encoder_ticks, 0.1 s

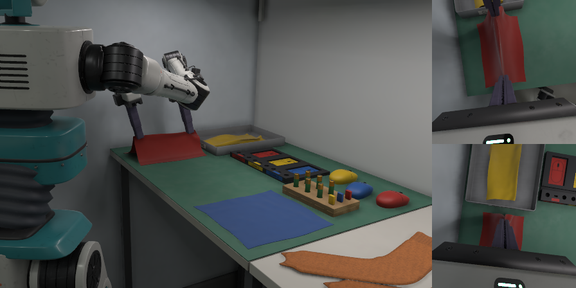R joints 68 27 -50 60 43 -100 75, 633 -332 83, 14 -21 -97, -83 -55 0, 2. L joints 84 -13 -85 52 79 -76 9, 526 -169 86, 14 -21 -97, -83 -56 0, 3. Torso joints 340. Base. Camera -922 -495 474, 96 4 -27, 5 -100 2
2826,2358,1479,2727,2537,907,2899,2,3000,1897,1076,2645,2946,1181,2155,3,340,0,0,2048

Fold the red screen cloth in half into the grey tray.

2847,2357,1485,2729,2540,881,2895,0,3019,1897,1092,2647,2955,1159,2155,5,340,0,0,2048
